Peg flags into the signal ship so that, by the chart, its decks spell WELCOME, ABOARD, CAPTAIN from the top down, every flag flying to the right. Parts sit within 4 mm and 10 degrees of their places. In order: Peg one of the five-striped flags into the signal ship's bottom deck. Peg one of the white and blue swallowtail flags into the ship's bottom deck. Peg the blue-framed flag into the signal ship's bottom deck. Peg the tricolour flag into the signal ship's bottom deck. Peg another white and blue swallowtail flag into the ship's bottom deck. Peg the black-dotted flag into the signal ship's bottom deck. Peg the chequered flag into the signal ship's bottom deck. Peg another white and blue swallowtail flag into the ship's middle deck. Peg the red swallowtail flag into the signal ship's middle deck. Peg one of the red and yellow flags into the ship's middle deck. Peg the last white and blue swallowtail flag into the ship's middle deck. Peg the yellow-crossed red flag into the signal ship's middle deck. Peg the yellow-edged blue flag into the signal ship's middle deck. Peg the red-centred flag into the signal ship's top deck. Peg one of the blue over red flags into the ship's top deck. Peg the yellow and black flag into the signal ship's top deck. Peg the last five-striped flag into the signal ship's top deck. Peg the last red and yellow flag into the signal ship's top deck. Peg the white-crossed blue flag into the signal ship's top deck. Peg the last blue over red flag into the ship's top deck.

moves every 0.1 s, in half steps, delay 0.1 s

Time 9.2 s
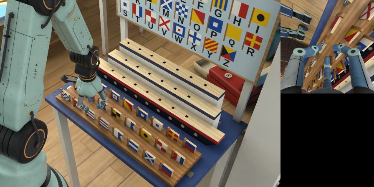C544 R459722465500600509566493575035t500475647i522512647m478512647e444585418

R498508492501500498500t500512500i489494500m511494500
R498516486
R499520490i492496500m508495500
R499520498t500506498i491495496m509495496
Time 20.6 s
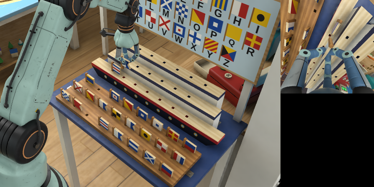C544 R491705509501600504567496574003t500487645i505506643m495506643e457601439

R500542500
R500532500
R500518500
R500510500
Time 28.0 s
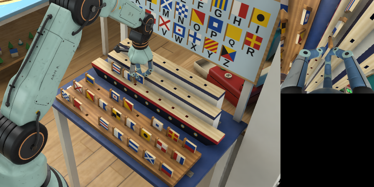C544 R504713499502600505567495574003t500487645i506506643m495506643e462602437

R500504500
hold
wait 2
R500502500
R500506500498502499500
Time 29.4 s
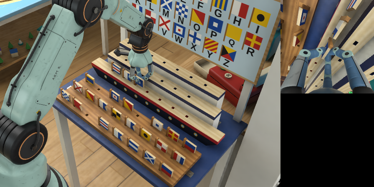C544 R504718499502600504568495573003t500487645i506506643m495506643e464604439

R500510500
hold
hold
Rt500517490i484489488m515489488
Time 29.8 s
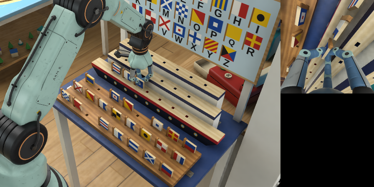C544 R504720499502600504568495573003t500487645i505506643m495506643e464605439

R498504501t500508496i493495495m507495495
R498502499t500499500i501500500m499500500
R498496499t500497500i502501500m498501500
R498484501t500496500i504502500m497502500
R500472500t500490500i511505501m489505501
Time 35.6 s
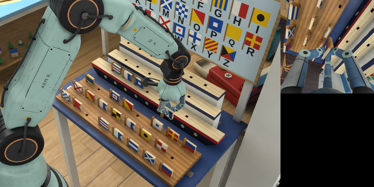C544 R528707450502600507566493574003t500487645i505506643m495506643e467592414

R468510602500502500500
R468510600
R466510600500500500500
R469510591498500501500
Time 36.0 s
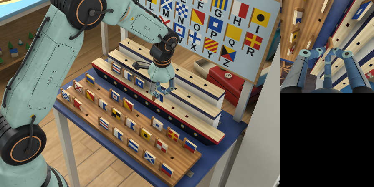C544 R521709472502600506567494574003t500487645i505506643m495506643e467596424

R479510567
R488512541
R495510518502500499500
R499508504
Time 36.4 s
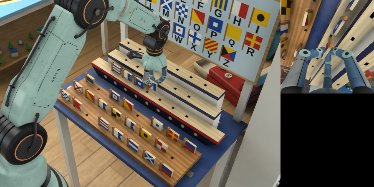C544 R516712488502600504567496574003t500487645i505506643m495506643e467601432

R500508500
R500506500
R499504498
hold
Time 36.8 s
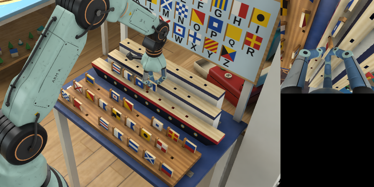C544 R516713488502600505567495574003t500487645i505506643m495506643e467602432

hold
hold
R500502500
R502506499
R502510499
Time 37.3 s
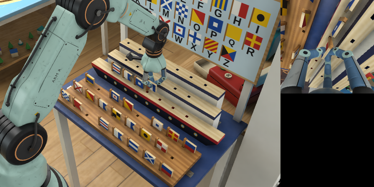C544 R516714488502600505567495574003t500487645i505506643m495506643e467602432

R500512500
R500512500499498498500
R501512502
R501510502500500500500
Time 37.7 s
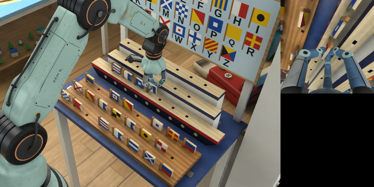C544 R516716488503600505567495574003t500487645i505506643m495506643e468603433

R500510500
R500510500
R500512500
R500512500
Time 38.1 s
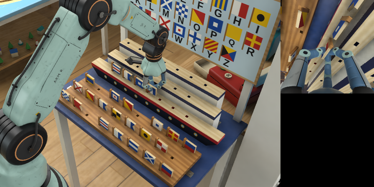C544 R516719488503600505567495574003t500487645i505506643m495506643e469604434

hold
R500502500
hold
hold
R500504500t500510495i491494494m509494494
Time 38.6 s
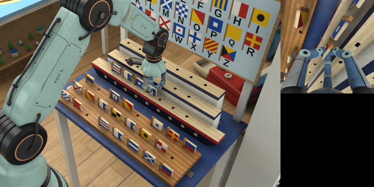C544 R516720488503600505567495574003t500487645i505506643m494506643e469604434

R498504499t500501500i499500500m501500500
R498500499t500498500i502501500m498501500
R498496499t500496500i504501500m497501500
R498484501t500490500i510504501m491504501
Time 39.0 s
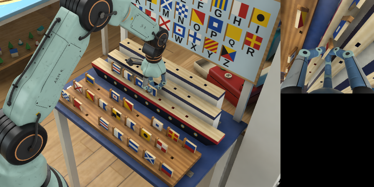C544 R516719488503600505567495574009t500485646i508508643m492508643e469604434

R500470500t500490500i514505502m487505502
R500466500t500493501i513505503m487504503
R499470496i507503502m492502502
R494484487i503501501m497501501
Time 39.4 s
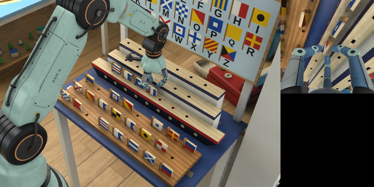C544 R516713488503600505567495574034t500475647i521513646m479512646e467601432

R487494472
R473504446502500501500
R460512422504498501500
R453514410504498501500
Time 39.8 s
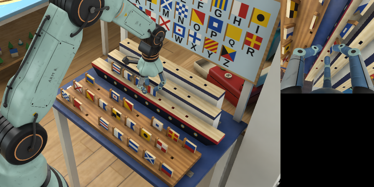C544 R512713479502600506567494574034t500475647i522513646m479513646e464597428

R453516408502500501500
R453518410503500503500
R457520415503498503500
R468520437
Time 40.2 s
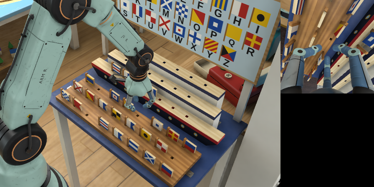C544 R501717459502600510566492575034t500475647i522513646m479513646e458589418

R480518462500500500500
R491518484
R499516496
R500514500
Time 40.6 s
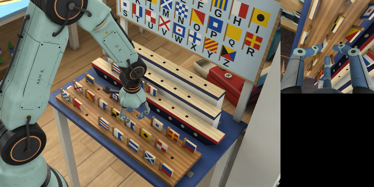C544 R498722452502599510566491575034t500475647i522513646m479513646e458588415

R500510500
hold
hold
hold
R500512500t500512500i490494501m509494501
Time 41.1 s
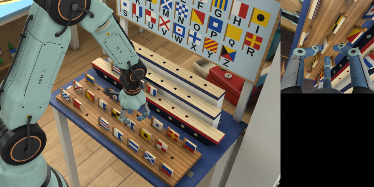C544 R498723452501600510566492575034t500475647i522513646m479513646e459588416

R500526500
R498528501t500511500i490494500m510494500
R500522500t500507497i492495496m509495496
R500514500t500512494i485491491m515492491
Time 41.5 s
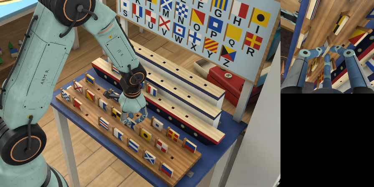C544 R497727452501600510566492575014t500486647i513508647m486508647e461591418

R501508502t500514492i485490489m515490489
R501506502i487490491m513490491
Rt500515492i487490490m512490490
Rt500516491i486489489m514489489
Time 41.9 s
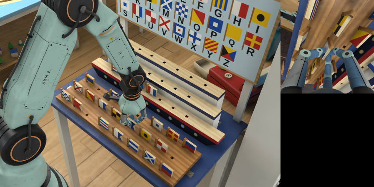C544 R497729452501600510566492575004t500488645i506507644m494507643e462592419

R502500501i485488488m514488489
R502490501t500517491m515488489
R502480499i485487488m515487488
R502468499
R504464501
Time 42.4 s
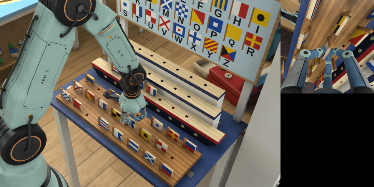C544 R497726451501600510566492575004t500488646i506506644m495507643e461590418

R513466509i485489489m513488489
R523472520
R546476540498500501500t500516491i487489490m512489490
R565480555496500499500
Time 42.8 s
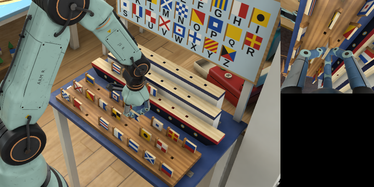C544 R503718456501600509566492575003t500488646i506506644m495506643e459589417

R576482563496502499500
R579484566496502499500i488490491m511489491
R579486566
R573490559497500497500
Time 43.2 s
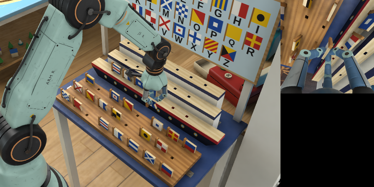C544 R518715469501600506567495574003t500488646i506506644m495506643e466595422

R553492544
R532496528499500498500
R514498512
R505500503
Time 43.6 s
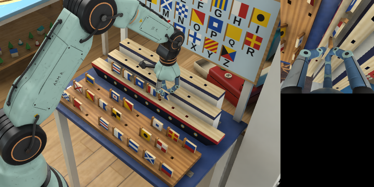C544 R528714477502600504567495574003t500488646i506506644m495506643e472602428

hold
hold
hold
R498502501500502500500
R498506499
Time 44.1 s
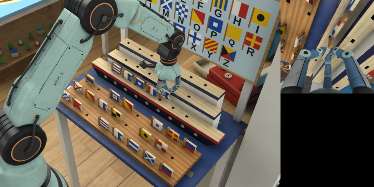C544 R529714477503600505567495574003t500488646i506506644m495506643e472602428

R498510499500502500500
R500512500499504498500i489489492m510489492
R501512502
R501510502500500500500
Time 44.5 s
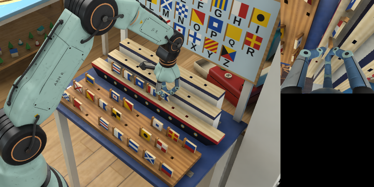C544 R528716477503600504568495573003t500487646i506506644m495506643e473603429

R502510501
R503510503
R501512504
R501512502
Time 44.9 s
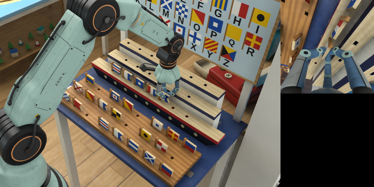C544 R529718478503600504568495573003t500487646i506506644m494506643e474604429

R500510500
Ri490490492m509489492
hold
hold
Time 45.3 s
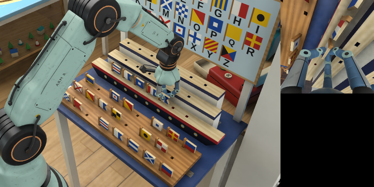C544 R529719478503600504568495573003t500487646i506506644m494506643e474605430

R500504500t500511494i493493495m506493495
Rt500503499i498498499m502498499
R498500499t500498500i501501500m499501500
R498496499t500497500i503502500m497502500
R498484501t500494499i507503500m494503500
